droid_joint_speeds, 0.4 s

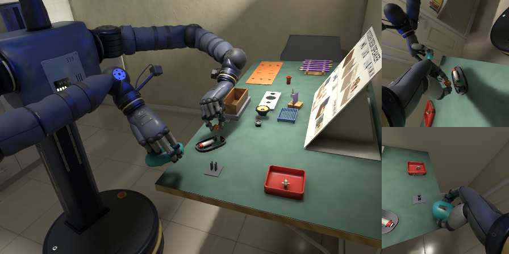R joints 82 24 -85 113 43 -93 116, 532 -8 90, 13 28 -95, 91 -41 0, 50, tips 15 14 124, 23 77 125, 6 79 126, -10 43 56, -22 42 51. L joints 81 58 -88 90 -47 61 78, 540 198 61, 31 -28 -91, 39 91 -15, 9, tips 15 -30 124, 15 -62 125, 7 -45 63, -10 -43 56, -22 -42 51. Torso joints 568. Camera 965 -441 491, -56 68 -49, 80 59 -9

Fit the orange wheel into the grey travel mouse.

[0.00, 0.00, 0.00, 0.00, 0.00, 0.00, 0.00, 0.64, 0.000, 0.000, 0.000, 0.000, 0.000, 0.000, 0.000, 0.000, 0.000, 0.000, 0.000, 0.000, 0.000, 0.000, 0.000, -0.01, 0.00, 0.00, -0.02, 0.01, 0.03, -0.04, 1.00, 0.000, 0.000, 0.000, 0.000, 0.000, 0.000, 0.000, 0.000, 0.000, 0.000, 0.000, 0.000, 0.000, 0.000, 0.000, 0.000]
